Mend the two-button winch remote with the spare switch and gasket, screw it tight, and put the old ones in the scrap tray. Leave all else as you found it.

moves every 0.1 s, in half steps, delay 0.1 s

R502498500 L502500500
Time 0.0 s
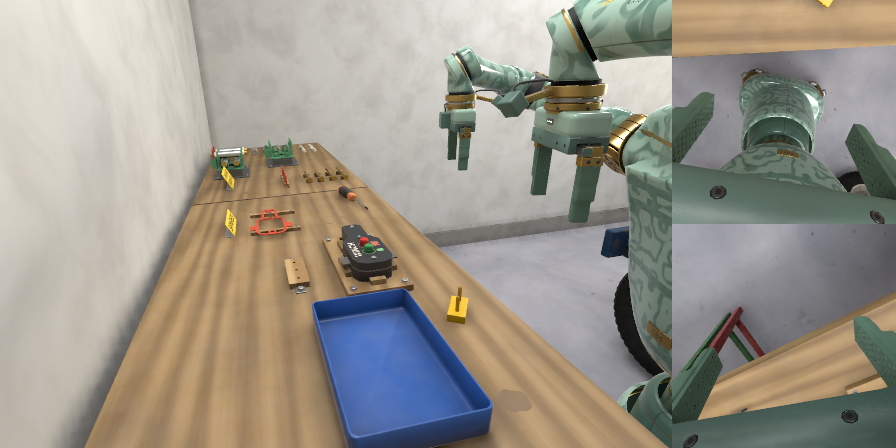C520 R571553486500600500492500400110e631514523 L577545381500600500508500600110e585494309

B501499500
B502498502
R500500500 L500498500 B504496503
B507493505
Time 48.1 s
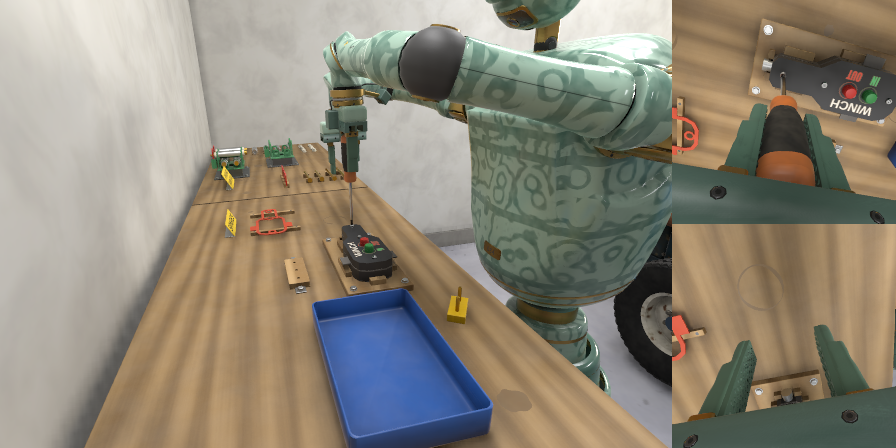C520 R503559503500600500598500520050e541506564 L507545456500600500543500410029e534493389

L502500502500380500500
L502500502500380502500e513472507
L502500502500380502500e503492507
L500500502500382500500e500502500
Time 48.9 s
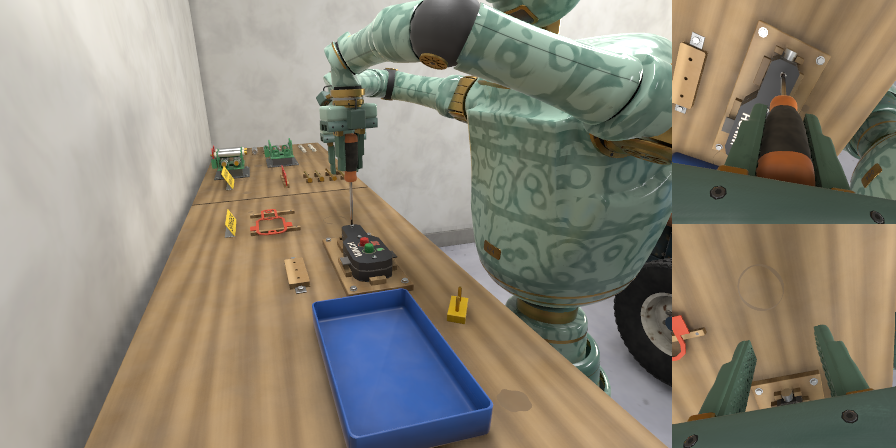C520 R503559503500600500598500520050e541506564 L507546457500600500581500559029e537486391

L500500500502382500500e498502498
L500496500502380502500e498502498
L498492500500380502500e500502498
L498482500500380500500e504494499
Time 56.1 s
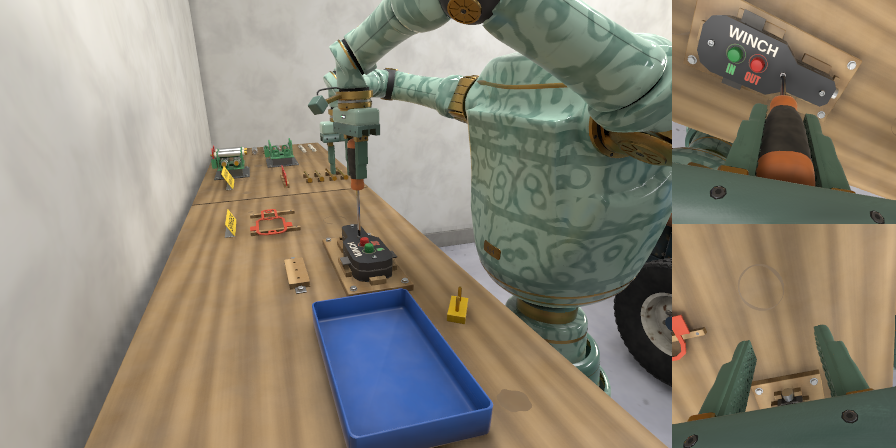C520 R503559503500600500598500520050e541506564 L509545442500600500454500589029e542474379

L502490498500554500500
L502496498500596500500
L502500500500614500500
L502502500500616500500
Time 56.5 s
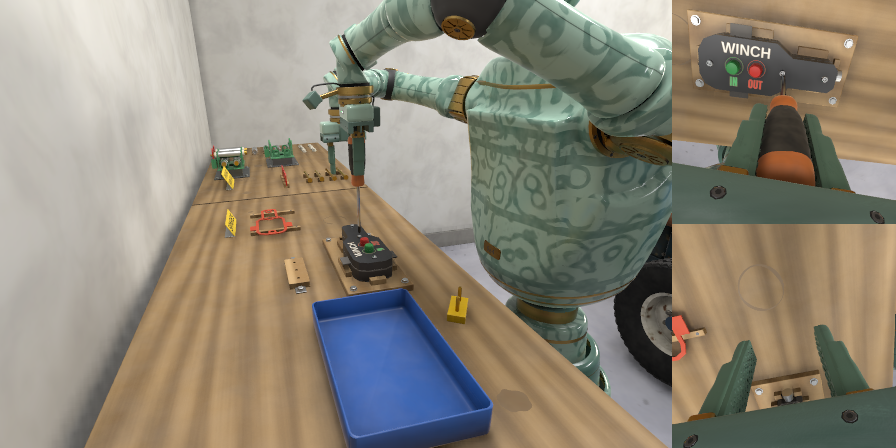C520 R503559503500600500598500520050e541506564 L510544442500600501510499599029e539481375

L502500498500616500500
L504500499500618500500
L502500498500618500500
L502500498500616500500
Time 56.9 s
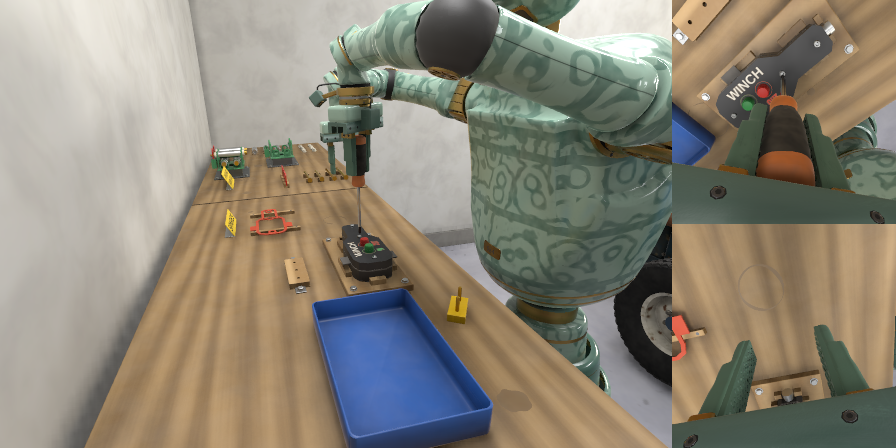C520 R503559503500600500598500520050e541506564 L510544441500600501582500557029e535492373

L502500498500616500500
L502500498500618500500
L500500498500618500500
L500500498500616500500
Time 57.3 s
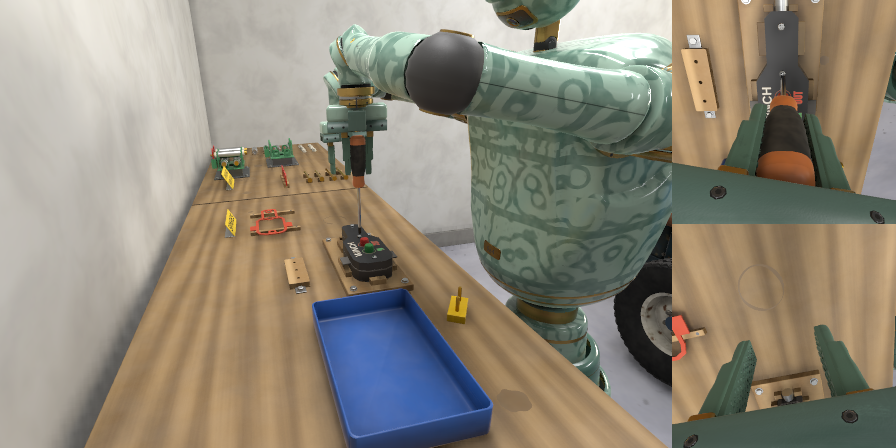C520 R503559503500600500598500520050e541506564 L510544441500600501597500474029e532502372

L500500500500616500500
L502500500500618500500
L500500500500618500500
L500500500500616500500e499518504
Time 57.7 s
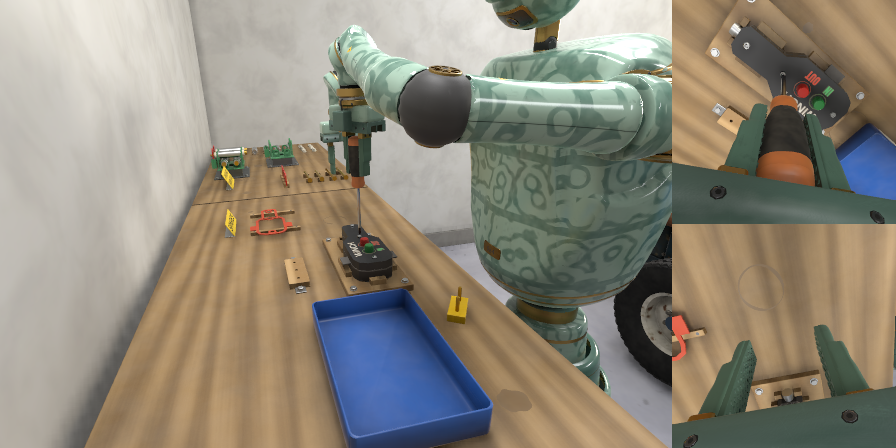C520 R503559503500600500598500520050e541506564 L510544441500600500543500410029e531511374

L500500500500616500500e500500500
L500498500500616500500e500498500
L500498500500618500500e500502500
L500498500500618500500e500498500
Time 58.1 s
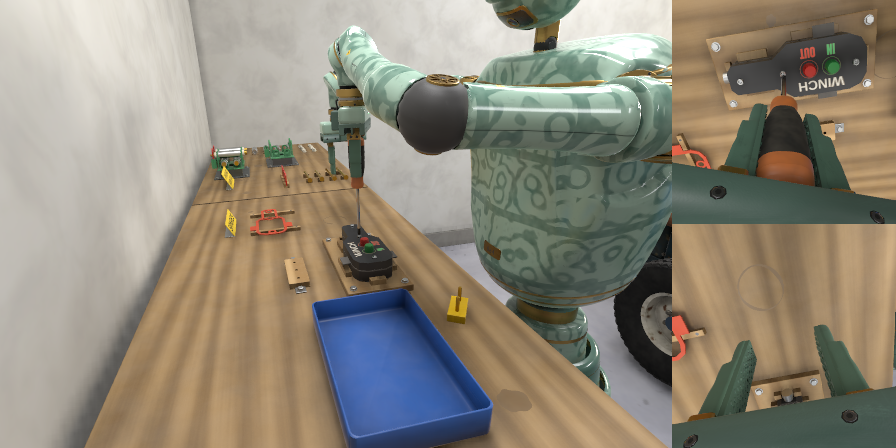C520 R503559503500600500598500520050e541506564 L510544441500600500460500408029e530511375

L502498500500616500500e500500500
L500500500500608498500e500498500
L500500500500570498500
L500502500
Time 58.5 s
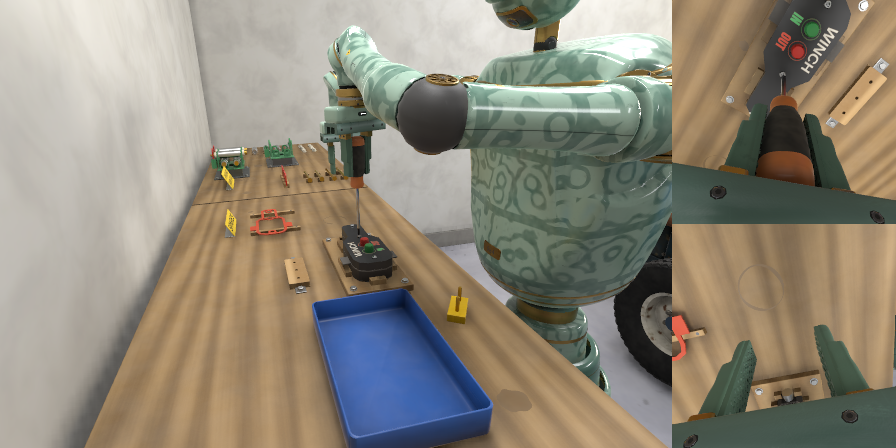C520 R503559503500600500598500520050e541506564 L509544441500600500410500457029e530511375

L502506500
L502510500500500500500
hold
hold
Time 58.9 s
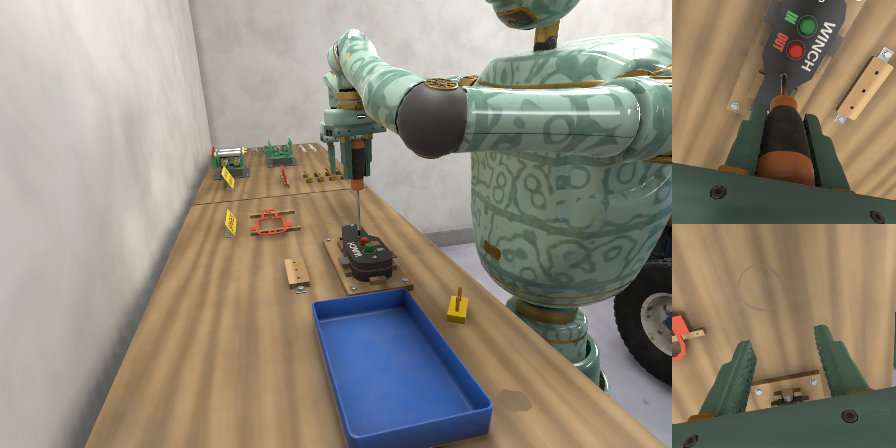C520 R503559503500600500598500520050e541506564 L510546441500600500409500459029e530513375

hold
L502502498500452502500
L504502499500402502500
L502502498500382502500
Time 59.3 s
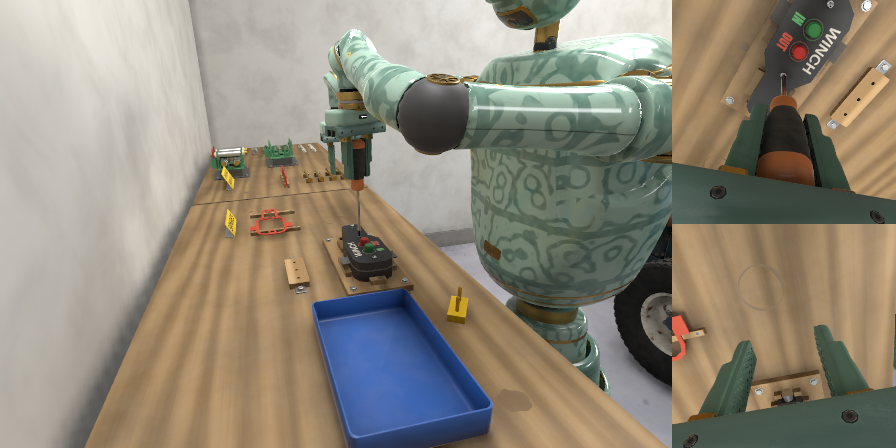C520 R503559503500600500598500520050e541506564 L510546441500600501428500431029e531509373

L502502500498380500500
L502502500498380500500
L502500500498380500500
L502500500500380500500
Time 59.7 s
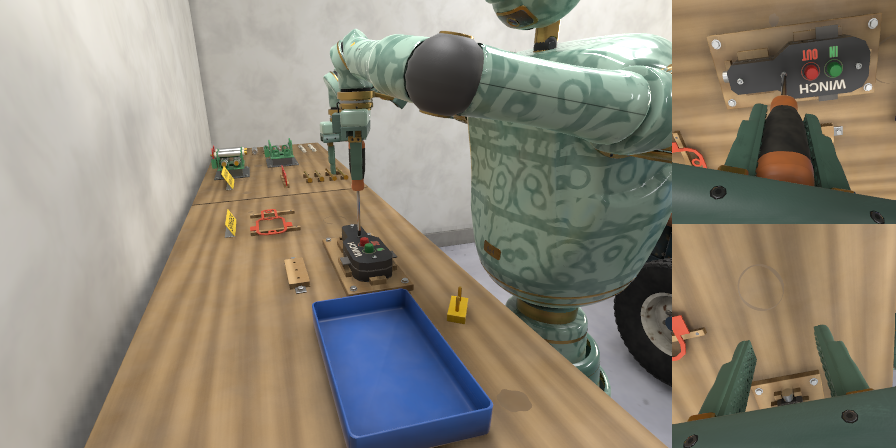C520 R503559503500600500598500520050e541506564 L510546441499600500507500400029e533497372

L502500500500380500500
L502500500500382500500
L502500500500382500500
L502498502500382500500
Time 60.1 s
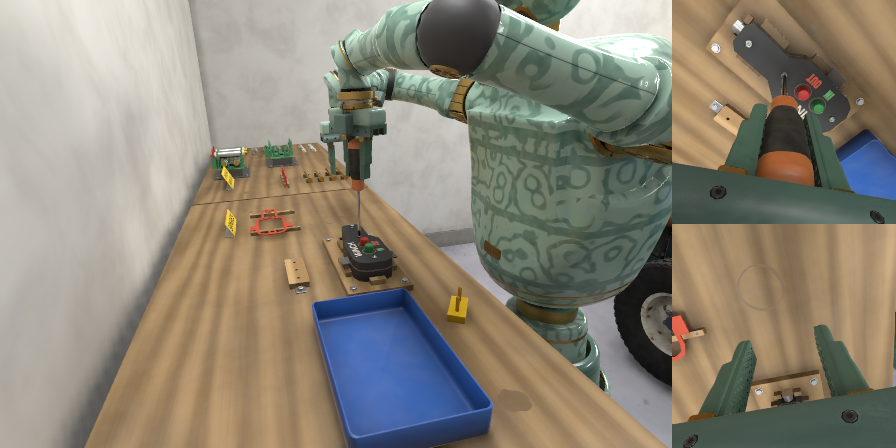C520 R503559503500600500598500520050e541506564 L510546441499600500581501441029e537486373

L502498502500380500500
L502498502500380500500e525446526
L502498502500382500500
L500498502500382500500e514476513
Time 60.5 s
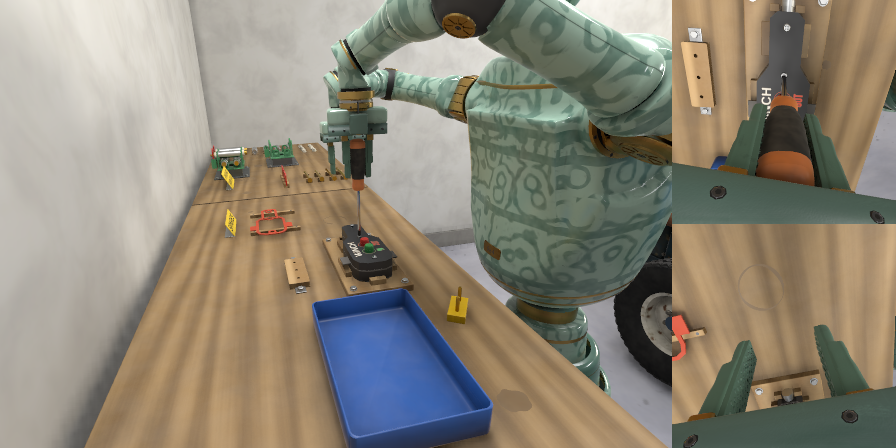C520 R503559503500600500598500520050e541506564 L510546441499600500597501525029e542475378

L500498500500382500500e502498502
L500498500502382500500e499502496
L500498500502380500500e499502496
L500498500502380500500e500500498
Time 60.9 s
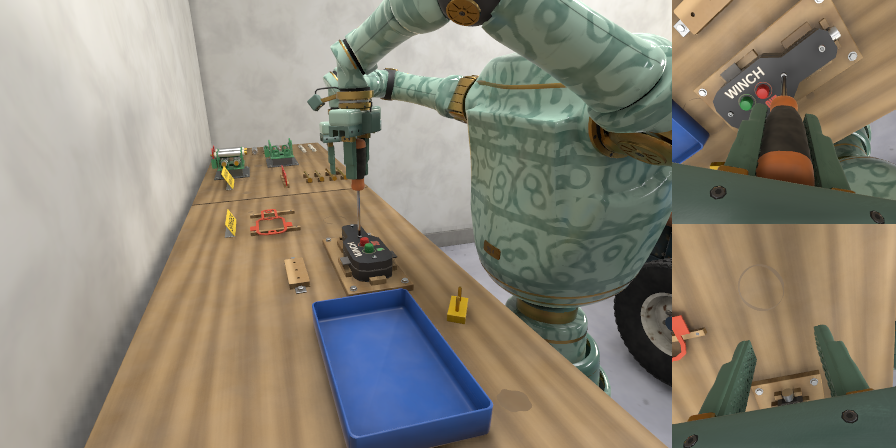C520 R503559503500600500598500520050e541506564 L510546441500600499543501590029e542475379

L500498500502382500500e500500498
L500498500502382500500e502496498
L502496500502390500500e500498498
L502490502502436500500e496508491
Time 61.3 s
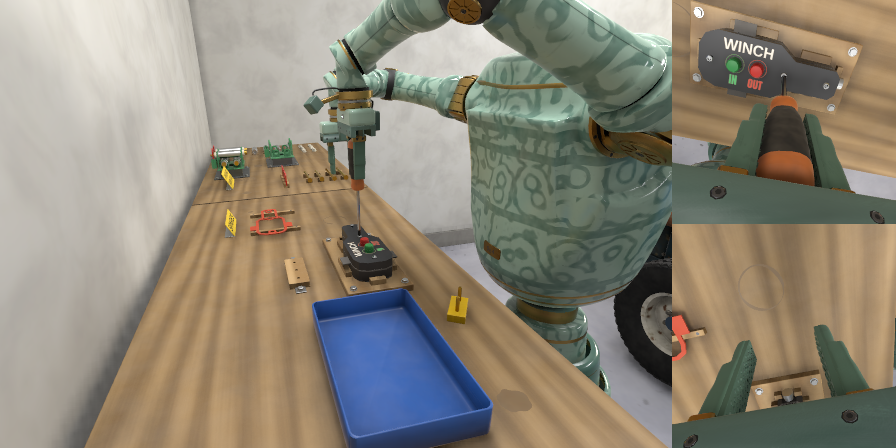C520 R503559503500600500598500520050e541506564 L510546441500600499461501592029e542474379

L502486502502494500500e492514488
L500490498500554500500e483530484
L502496498500596500500e477542483
L502500500500614500500
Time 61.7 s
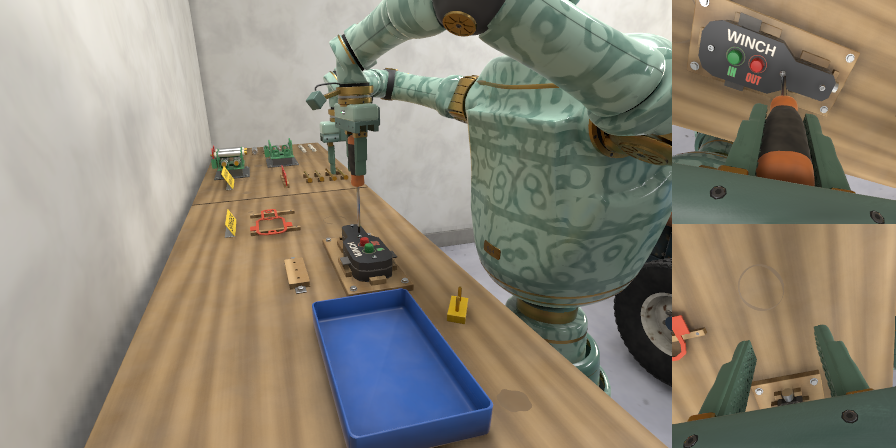C520 R503559503500600500598500520050e541506564 L510544441500600500488500599029e539480375

L502502500500616500500
L502500500500618500500
L502500498500618500500
L502500498500616500500
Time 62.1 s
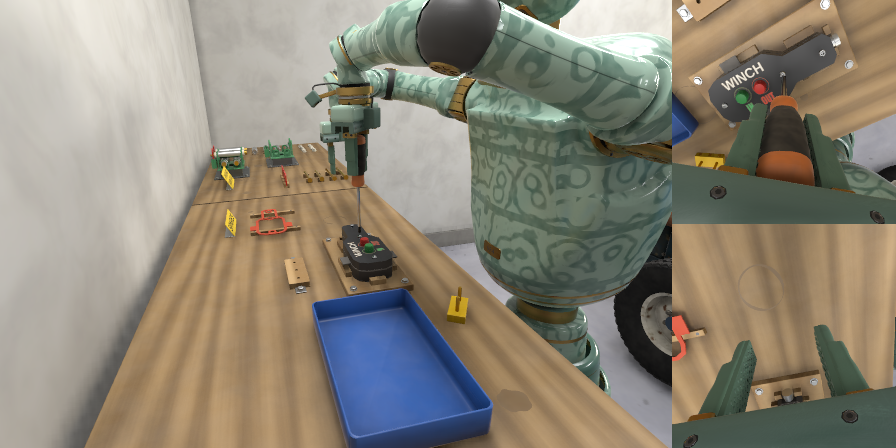C520 R503559503500600500598500520050e541506564 L510544441500600501568500573029e535491373

L502500500498616500500
L502500500498618500500
L502500500500618500500
L502500498500616500500
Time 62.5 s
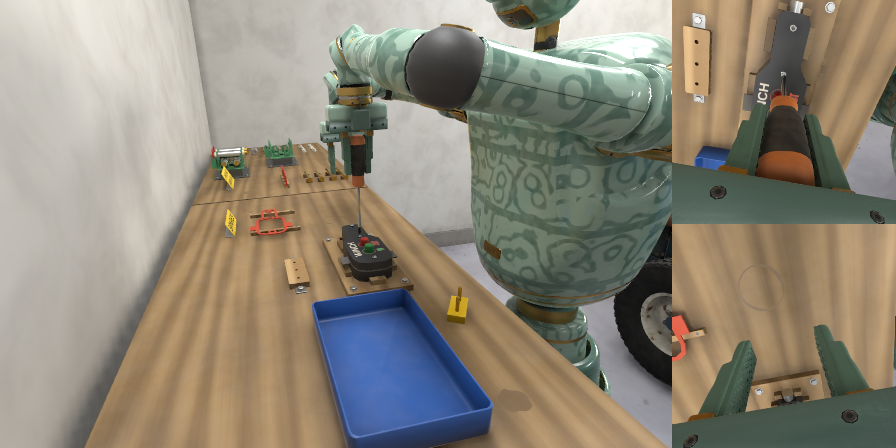C520 R503559503500600500598500520050e541506564 L510544441500600500600500496029e532501373

L502500498500616500500
L502500500500618498500
L502500500500618498500
L500500500500616500500e496526507
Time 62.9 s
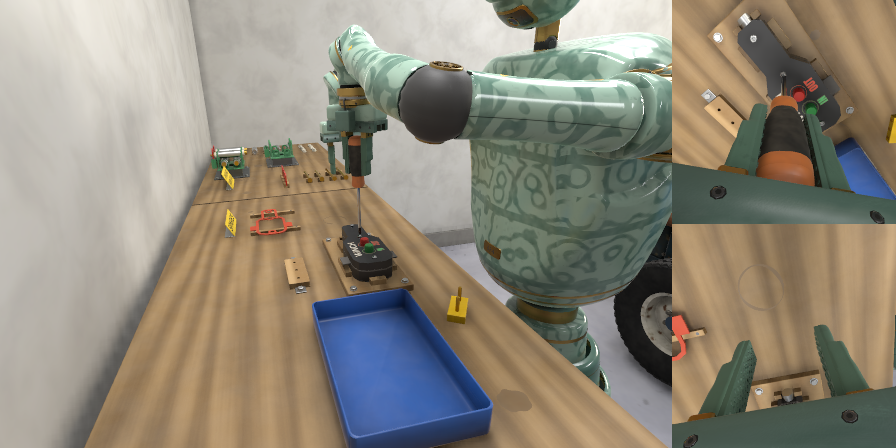C520 R503559503500600500598500520050e541506564 L510544441500600500562500421029e531510374

L500500498500616500500e500508502
L502498498500616500500e500498500
L502498498500618500500e500500500
L500500500500618500500e500502500
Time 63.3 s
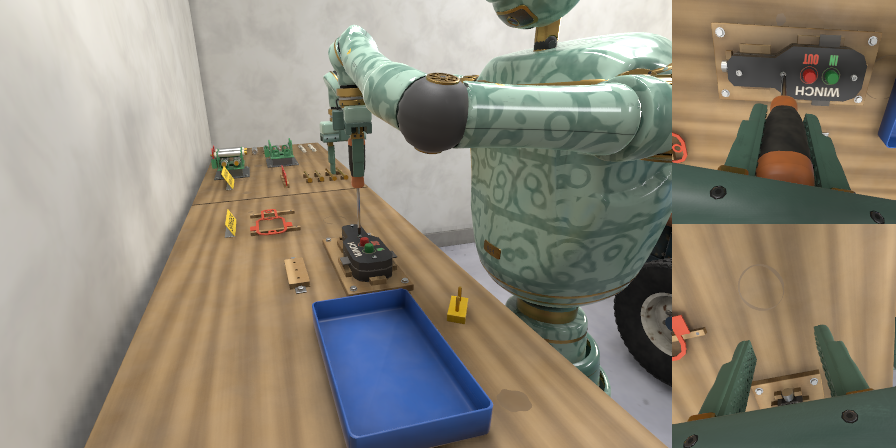C520 R503559503500600500598500520050e541506564 L510544441500600500481500402029e531511375

L500498500500618498500e500500500
L500498500500616498500e500500500
L500498500502610500500e501498496
L500500500502570500500
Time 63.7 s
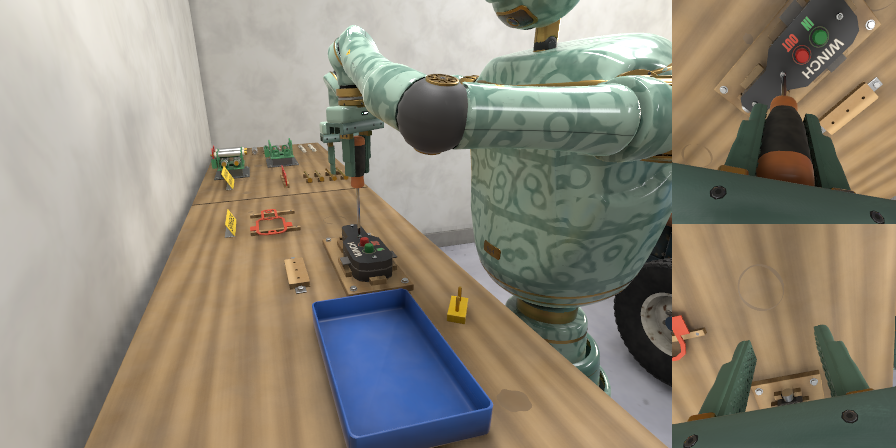C520 R503559503500600500598500520050e541506564 L510544441500600500414500449029e531511375

L502502500500526500500e500494498
L502508500
L500508500
L500506498
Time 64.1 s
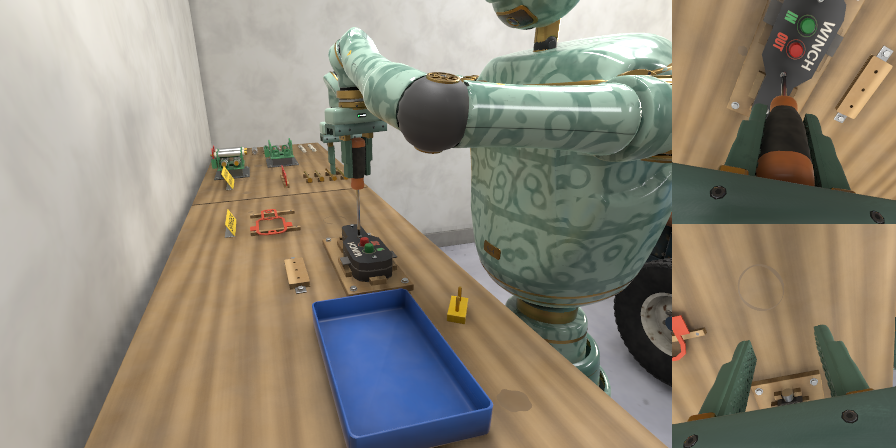C520 R503559503500600500598500520050e541506564 L510545441500600500409500459029e531511374

hold
hold
hold
L502502500500452500500
L502502500500402502500
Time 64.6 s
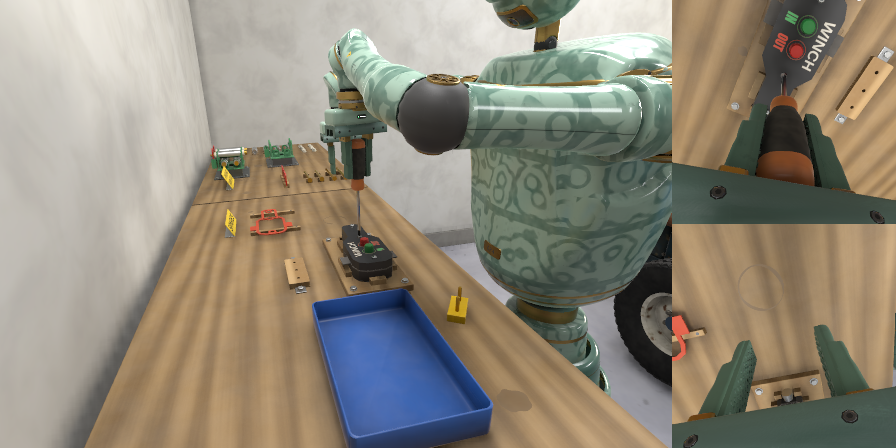C520 R503559503500600500598500520050e541506564 L510545441500600500410500456029e531510374

L502502500500382502500
L502502500498380500500
L500502500498380500500
L502500500500380500500
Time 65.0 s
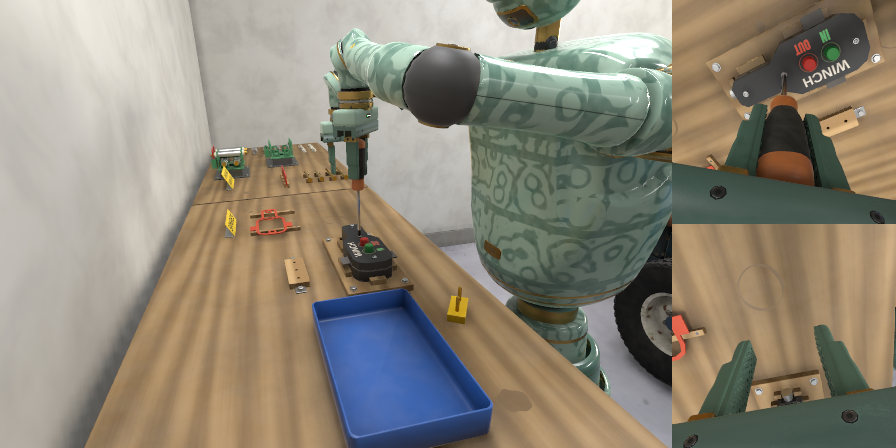C520 R503559503500600500598500520050e541506564 L510546441500600500475500403029e533498372

L502500500500382500500
L502500500500382500500
L502500500500382500500
L502500502500380500500
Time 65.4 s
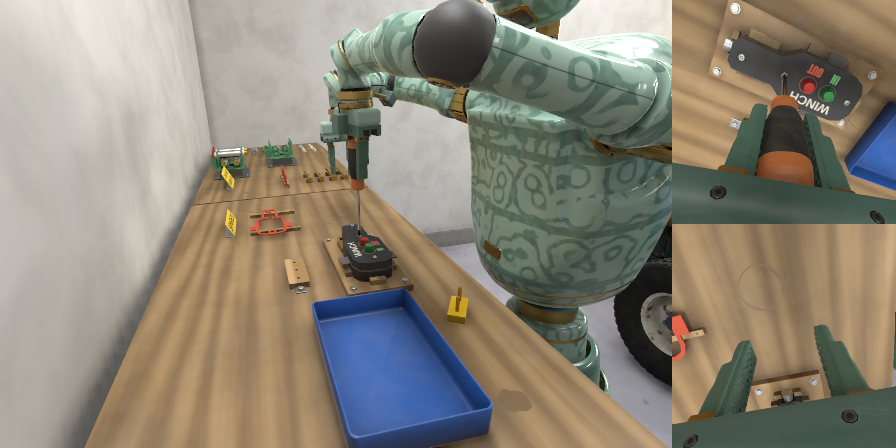C520 R503559503500600500598500520050e541506564 L510546441499600500558501418029e536488373

L502500502500380500500
L500498502500382500500
L502498502500382500500
L500498502500380500500
